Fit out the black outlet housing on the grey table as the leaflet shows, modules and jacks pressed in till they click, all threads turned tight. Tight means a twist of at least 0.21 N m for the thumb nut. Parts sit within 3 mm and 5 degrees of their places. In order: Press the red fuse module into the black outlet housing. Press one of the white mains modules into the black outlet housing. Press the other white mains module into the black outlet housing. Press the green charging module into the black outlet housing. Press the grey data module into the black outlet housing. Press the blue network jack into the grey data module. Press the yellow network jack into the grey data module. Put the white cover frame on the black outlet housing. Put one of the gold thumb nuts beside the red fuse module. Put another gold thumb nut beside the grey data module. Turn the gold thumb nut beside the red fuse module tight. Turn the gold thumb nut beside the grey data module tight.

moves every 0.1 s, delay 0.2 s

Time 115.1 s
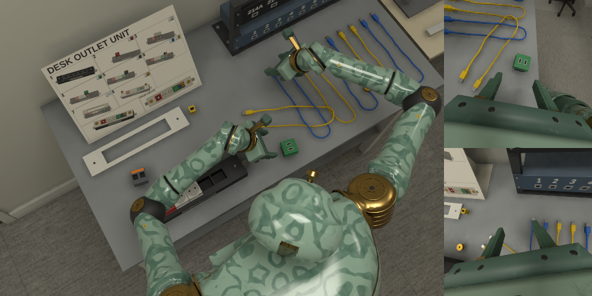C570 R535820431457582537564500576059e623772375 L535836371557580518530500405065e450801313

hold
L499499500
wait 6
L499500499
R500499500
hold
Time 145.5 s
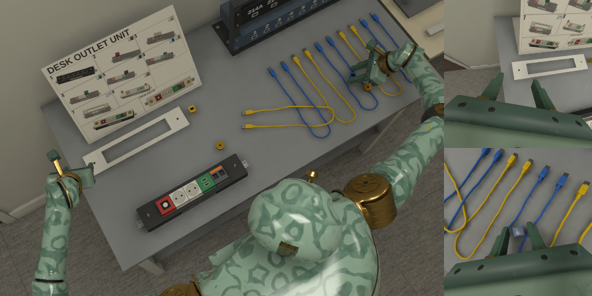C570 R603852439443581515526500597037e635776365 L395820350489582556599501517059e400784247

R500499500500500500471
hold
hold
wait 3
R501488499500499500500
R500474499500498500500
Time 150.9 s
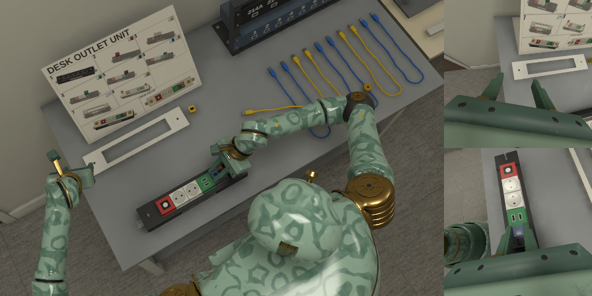C570 R490840348449581471448498586021e588792382 L395820350489582556599501517059e400784247

hold
hold
R501504500
R501506500
R501507500
R501508500
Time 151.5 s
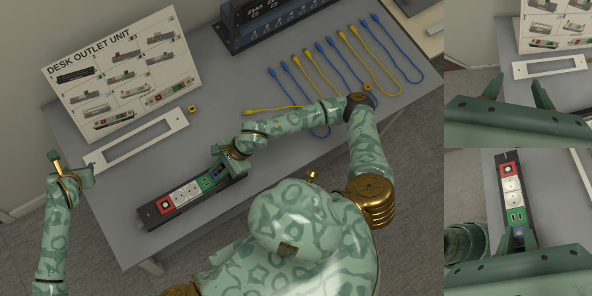C570 R490841348449581471448498585021e589793382 L395820350489582556599501517059e400784247

R501509500
R501511500
R501510500
R501512500
R501514500
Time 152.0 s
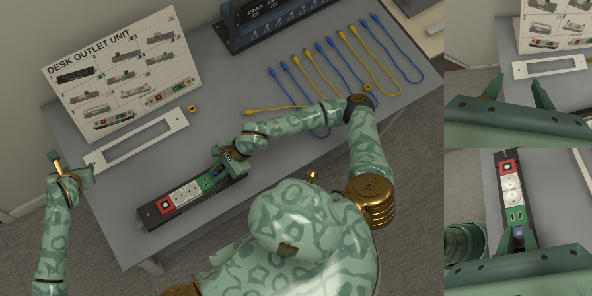C570 R490842348448581471448498585021e589794381 L395820350489582556599501517059e400784247

R500500501500500500500
R500500500500500499500
hold
hold
hold
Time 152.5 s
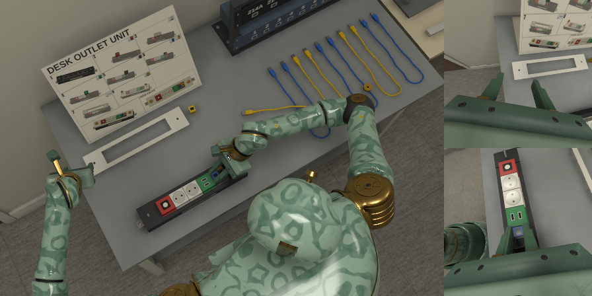C570 R490842348449581470448498585021e589794381 L395820350489582556599501517059e400784247

hold
R501499500500501499500
R501498500
R501497500
hold
hold
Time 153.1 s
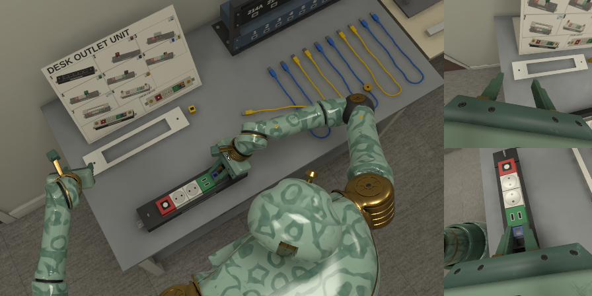C570 R490842348449581471449499586021e588794381 L394820350489582556598501517059e400784247

R501499500
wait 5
R500500500
hold
R501499500500500500515
R501498500
R501497499
hold
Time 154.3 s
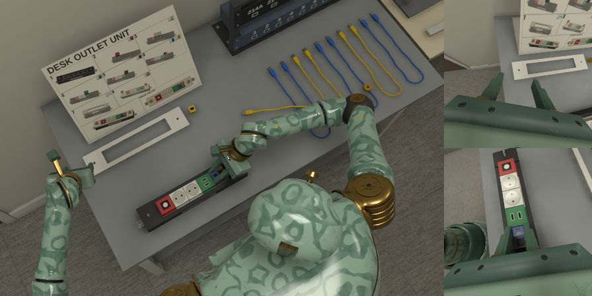C570 R490842349449581471449499586036e589794381 L395820350489582556599501517059e400784247

hold
hold
R500497500
R499486502
R497478509
R492480525500502500500
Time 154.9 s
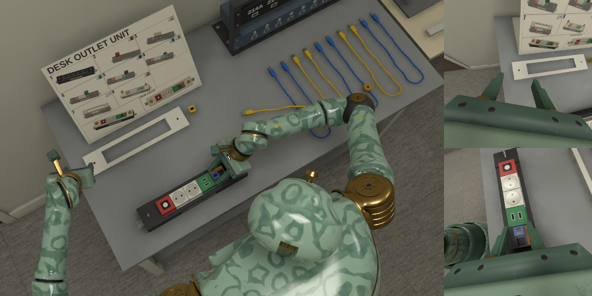C570 R490840348449581471449499586036e588792382 L395820350489582556599501517059e400784247

R487487541500503500503
R484491549500503500500
R484493550500503500500
R485495550500503501500
R487495551500503501500
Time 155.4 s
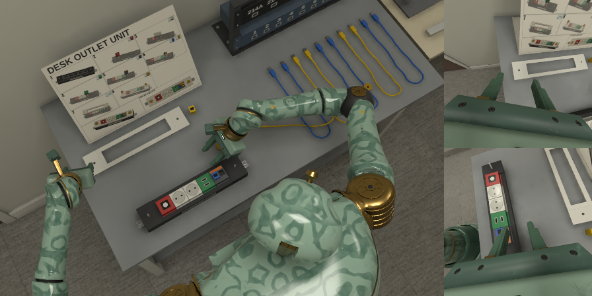C570 R483832369448581473452499588039e585787385 L394820350489582556598501517059e400784247

R491496552500504500500
R496497552500504500503
R503500551500503500500
R509502551501503500500
R513507547501503500500
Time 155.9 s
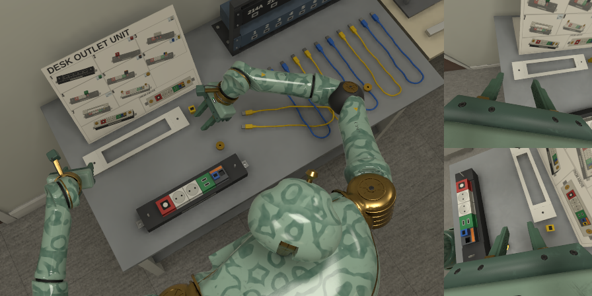C570 R480831396446580474457500590042e578783386 L394820350489582556598501517059e400784247

R515511540500503500500
R512515527500503500500
R507516514
R503511505501501500500
hold
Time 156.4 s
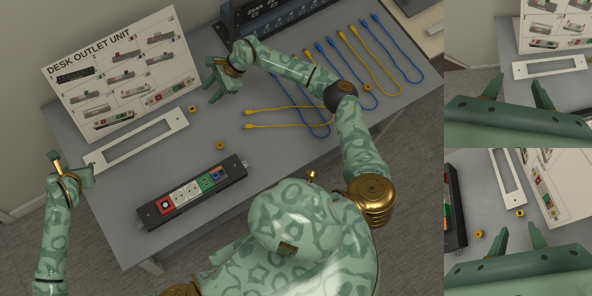C570 R485836414445580476461500592042e575784385 L395820350489582556598501517059e400784247

hold
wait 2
R500499500
hold
hold
R499500499
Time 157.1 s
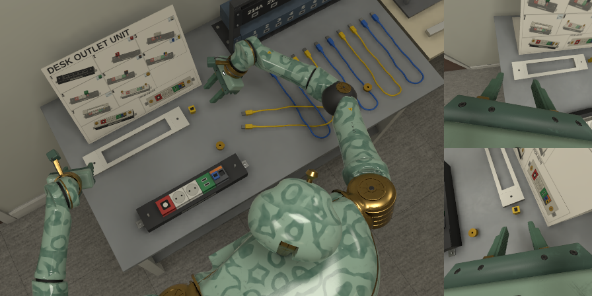C570 R485838415445580477461500592042e575784385 L395820350489582556599501517059e400784247

R491503495
R482507491
R474512488
R471515487500501501500
R476516488
R483516491500501500500
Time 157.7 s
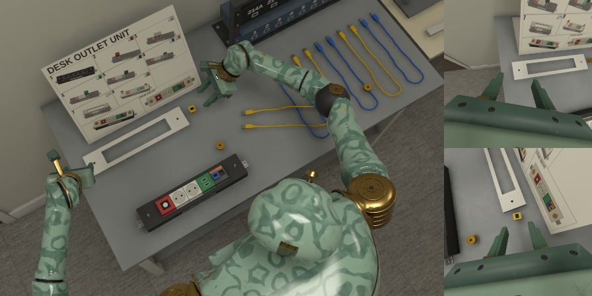C570 R477842411445580477461500592042e566787383 L394820350489582556598501517059e400784247

R490516495
R494515498
R498509499
hold
hold
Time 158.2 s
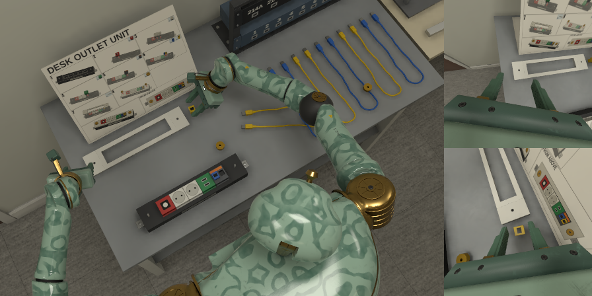C570 R470850408445580477462500593042e559791380 L394820350489582556598501517059e400784247

R500500500
R500500500
hold
hold
R500501500
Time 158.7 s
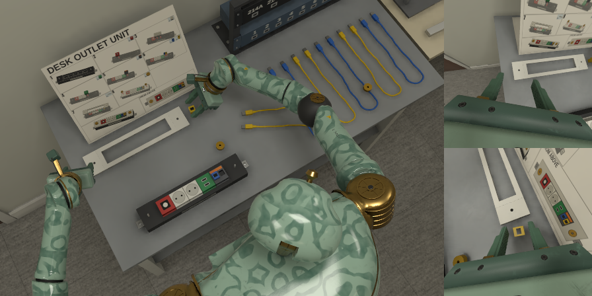C570 R470850408444580478462500593042e559791380 L394820350489582556599501517059e400784247

R500503500500500500495
hold
hold
hold
R500500500500500500471
hold
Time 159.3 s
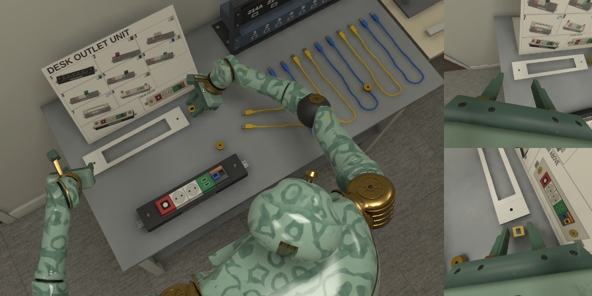C570 R470851408444580477462500593037e559791380 L395820350489582556599501517059e400784247

hold
hold
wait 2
R500487500
R501473499500499500500
R502459497500498500500
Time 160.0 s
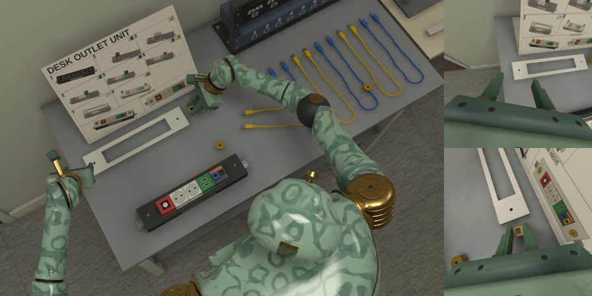C570 R470850408445580477462500593021e559790380 L394820350489582556599501517059e400784247

R505455491500497501500
R513463477500497501500
R522476462499497500500
R526488453499496500500
R527495450499496500500
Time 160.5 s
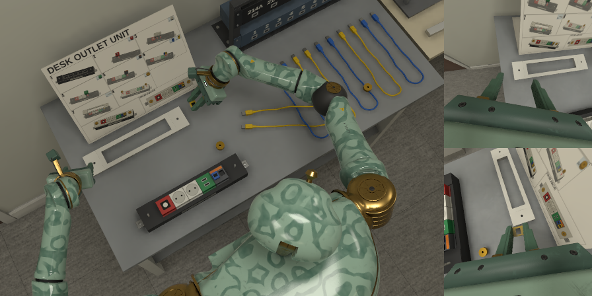C570 R476831397445580476458499591021e573783386 L395820350490582556599501517059e400784247

R525498448499497500500
R523498448499497500500
R521496447499496499500
R520496446499496499500
R518498448499496500500
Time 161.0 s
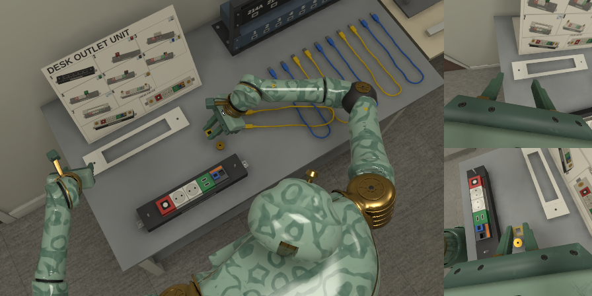C570 R487829373446580473454499589021e590784385 L395820350490582556599501517059e400784247

R516502452499496500500
R512509464
R507513478499498500500
R503509490
R501503497
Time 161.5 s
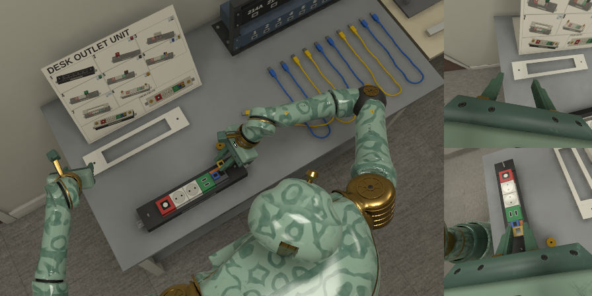C570 R494832352448580470450500586021e594787383 L395820350489582556599501517059e400784247

hold
hold
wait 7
R501509499501500500500
R501517499
R500518499501499500500
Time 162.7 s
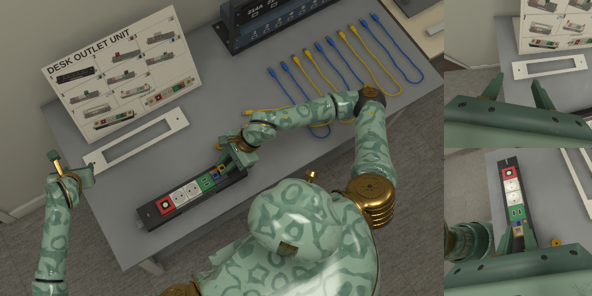C570 R495834351448580470449499586021e595788383 L395820350489582556599501517059e400784247

R500514500
R501508500
R501504499
hold
hold
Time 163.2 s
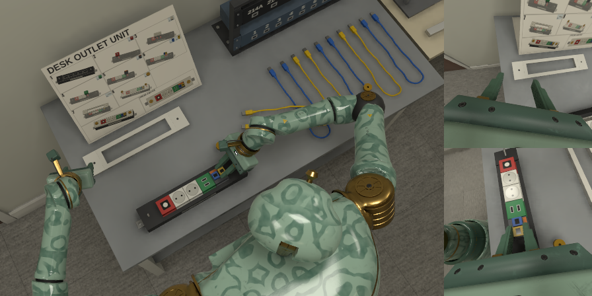C570 R494840351448580470448498586021e595791381 L394820350489582556599501517059e400784247

hold
R501502500
R501505500
R501507500
R501508500
R501510500
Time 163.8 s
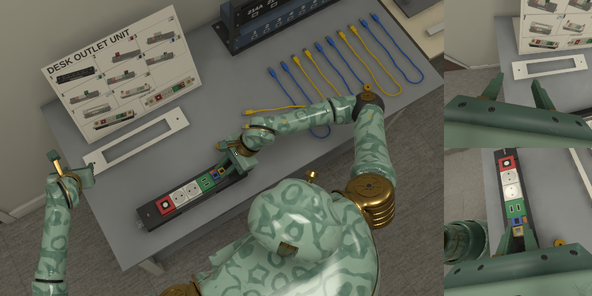C570 R494841351448580470448498586021e595792381 L395820350489582556599501517059e400784247

R501511500
R501510500
R501513500
R500500501500500500500
R500500500500500499500
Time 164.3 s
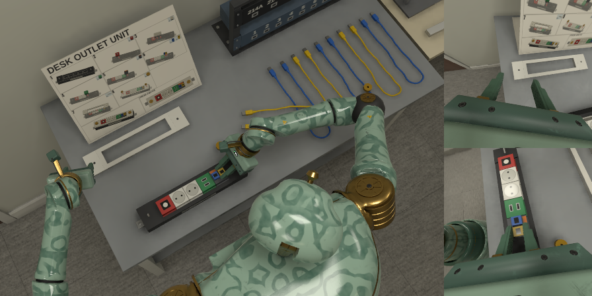C570 R494842351447579470448498586021e595792381 L395820350489582556599501517059e400784247

hold
hold
hold
hold
R501500500500501499500
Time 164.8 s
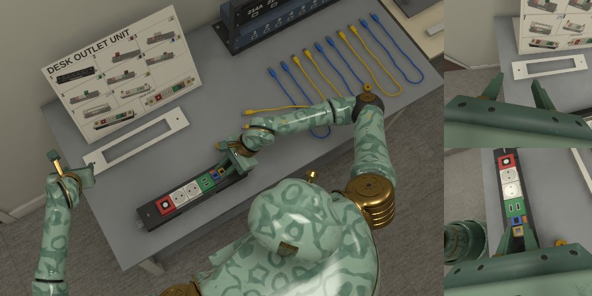C570 R494842351448580470448499585021e595792381 L395820350489582556599501517059e400784247

R501499500
R501498499
R501497499
hold
hold
R501499499
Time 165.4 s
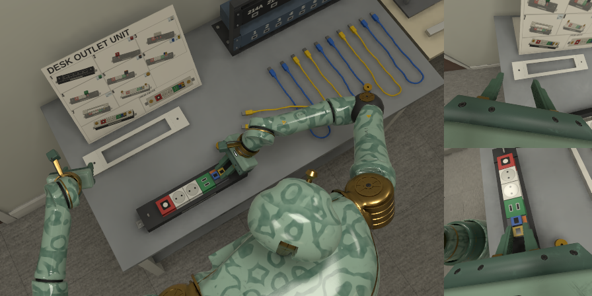C570 R494842351448580470449499586021e594792381 L394820350489582556599501517059e400784247

hold
hold
hold
R500499500500500500500
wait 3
R501498499500500500515 L500501505500504500503
R501497499 L501502510500508500506
L501503517501512500500
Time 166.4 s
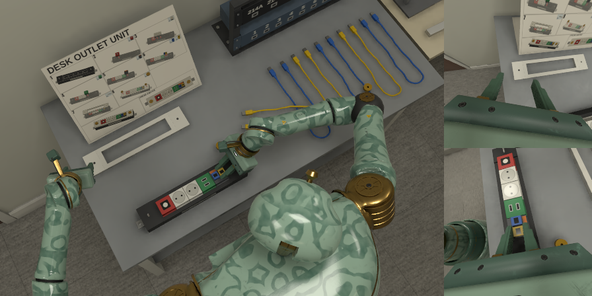C570 R494842351448580470449499586033e594792381 L395820351491582556599501515062e400785248

R501497501 L502504521501516500504
R503487503500502500500 L502504522501518500500
R507476508501504500500 L503505521500518500504
R516477519501509499500 L504504519500518501500
R525484531501514498500 L504504518501519501504
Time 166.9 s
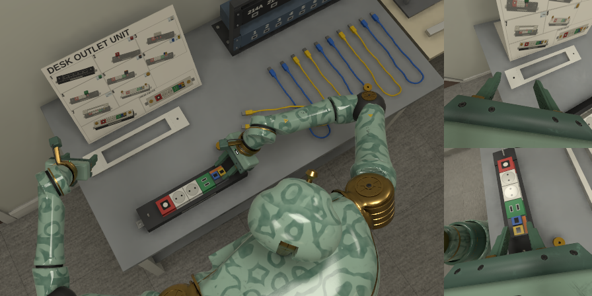C570 R496836353447580472451498587036e596789382 L395823361507582557599500487073e401787259

R533489539501517497500 L504505516501519500500
R537491542501517497500 L505506515500519500504
R540492543500517497500 L508507517500518500500
R541492541500517497500 L513509519501518500504
R543494540500517497500 L518511515501519500500
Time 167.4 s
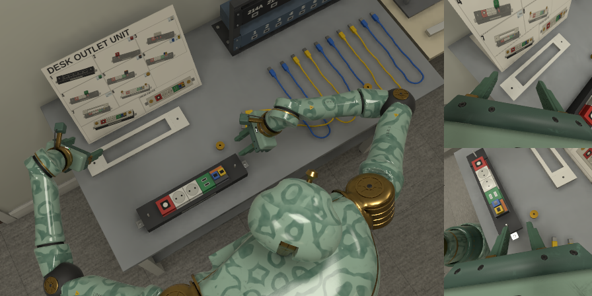C570 R513830372445583489478499598036e616781378 L398826370527581551589500454081e404786273

R545495538500517497500 L521512509501519500504
R547496536500517497500 L521513503500518500500
R548496535501517497500 L519513500500518500500
R549497534500516497500 L517515498500518500500
R551499531500516497500 L514517498500517500500
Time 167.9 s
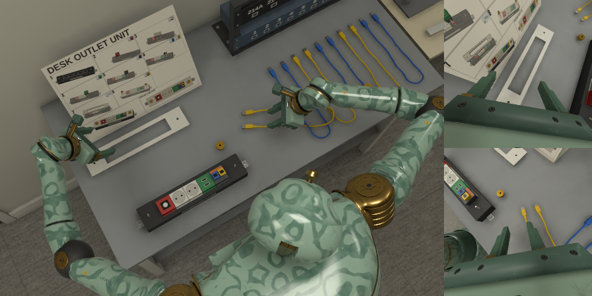C570 R540827394449586507513499599036e634771367 L409833375545581539565500424089e409786284

R552500529500517497500 L509516498500513500500
R553500527499517497500 L504511498500509500500
R554501524499517497500 L501505499
R555502522499517497500
R556503519499517498500
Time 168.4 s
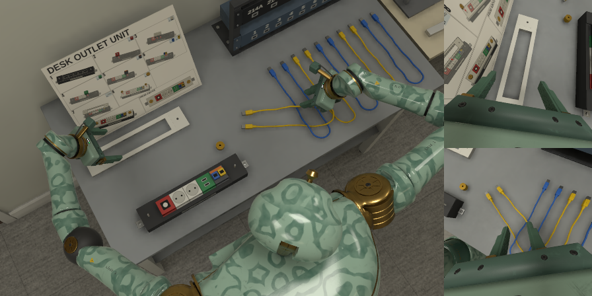C570 R567828409458589520542500591036e645762355 L413839374551580530551500414089e413786291

R557503518499517498500
R558504516499517497500e511491480 L500500499
R558506514498517497500
R558507511498517498500
R557508509498517498500
